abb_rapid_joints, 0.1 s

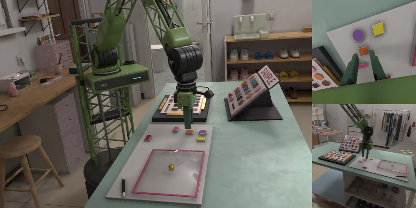R joints -1 50 88 0 42 -47, 959 20 38, 0 0 -100, 75 -66 0, 30. Torso joints 648. Base. Camera 1817 -479 495, -86 38 -34, 43 90 -10
MoveAbsJ [-1.3,49.7,88.1,-0.3,42.3,-47.1], vmax, fine, tool0;
g_MoveTo 29.7;
Set_torso [648.2];
Set_base [0.0,0.0,0.0];

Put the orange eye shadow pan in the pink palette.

MoveAbsJ [-1.3,50.0,88.2,-0.3,41.9,-47.0], vmax, fine, tool0;
Set_base [0.1,-0.1,0.0];
